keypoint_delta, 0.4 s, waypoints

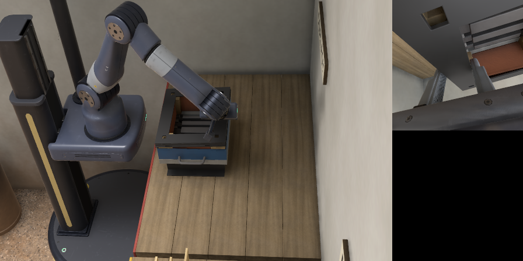R -22 1287 1391, 7 77 63, -99 0 10, 41. Base. Camera 1465, -6 69 72, 100 8 0

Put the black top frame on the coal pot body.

R504499501454501504535500495 B500500500
